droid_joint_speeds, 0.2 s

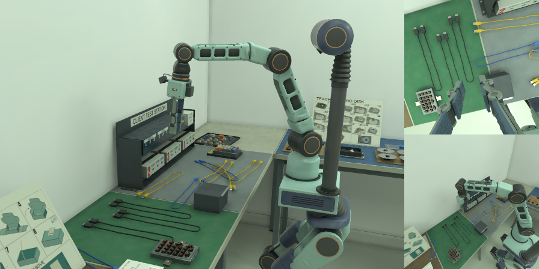R joints -37 19 -8 72 -1 83 30, 489 263 1148, 11 0 -99, 0 -100 0, 30. Torso joints 295. Base. Camera -80 1624 1536, 31 -91 -27, -95 -33 2

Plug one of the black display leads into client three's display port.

[0.03, 0.12, -0.01, 0.05, -0.03, -0.23, -0.03, 0.78, 0.000, 0.000, 0.000, 0.00]
